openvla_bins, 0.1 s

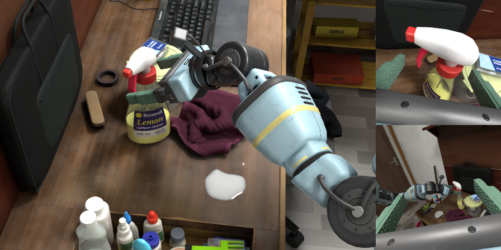R 367 -511 986, -78 49 -39, -62 -54 56, 110. L -73 -85 1029, -77 7 63, 45 -63 63, 104. Camera 852, 0 -70 -71

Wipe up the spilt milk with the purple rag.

128 128 128 128 128 128 255 138 132 126 127 128 126 241
